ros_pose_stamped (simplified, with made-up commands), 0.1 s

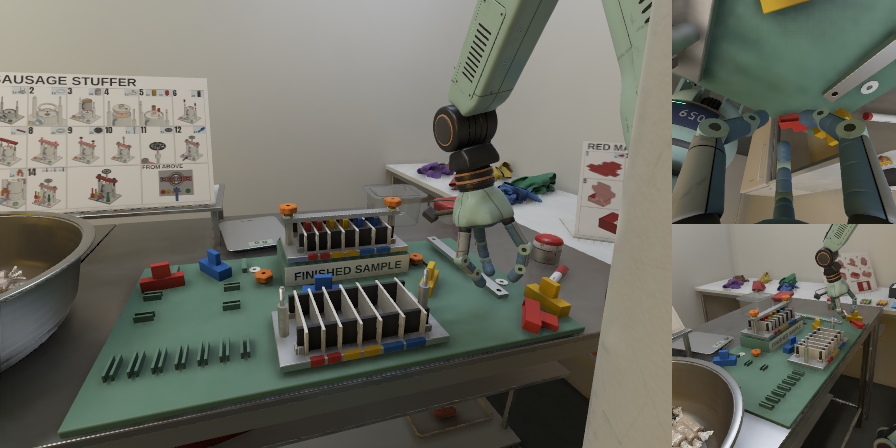R 303 -176 952, -30 -16 -94, 1 -99 17, 41, tips 0 -28 147, 24 14 147, -25 14 147. Base. Camera -62 267 1225, 86 -36 -35, -38 -92 2
pose: {position: {x: 0.3028, y: -0.1763, z: 0.9520}, orientation: {x: 0.985, y: -0.008, z: -0.151, w: 0.083}}
gripper: {position: 0.0410}
thumb: {thumb_x: 0.0000, thumb_y: -0.0284, thumb_z: 0.1466}
index: {index_x: 0.0244, index_y: 0.0144, index_z: 0.1467}
middle: {middle_x: -0.0250, middle_y: 0.0142, middle_z: 0.1468}
base: {forward: 0.0000, left: 0.0000, turn_left: 0.000}

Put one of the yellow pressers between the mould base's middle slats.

pose: {position: {x: 0.3029, y: -0.1761, z: 0.9522}, orientation: {x: 0.985, y: -0.007, z: -0.150, w: 0.083}}
gripper: {position: 0.0413}
thumb: {thumb_x: 0.0000, thumb_y: -0.0286, thumb_z: 0.1469}
index: {index_x: 0.0246, index_y: 0.0145, index_z: 0.1468}
middle: {middle_x: -0.0253, middle_y: 0.0144, middle_z: 0.1462}
base: {forward: -0.0001, left: -0.0002, turn_left: 0.000}
